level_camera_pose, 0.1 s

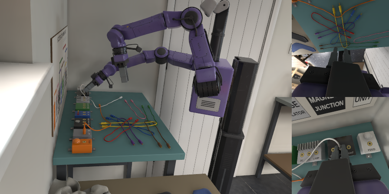R -334 471 1490, -69 70 -16, -23 0 97, 10. L -70 287 1131, 25 97 -2, 12 -1 99, 20. Base. Camera 1349, 3 31 95, 99 -11 0
R417618622431570484477500597010 L482572533525597498512499599020 B500500500

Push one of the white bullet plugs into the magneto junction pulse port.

R416618622431570484477500597000 L476579542532594507477500597020
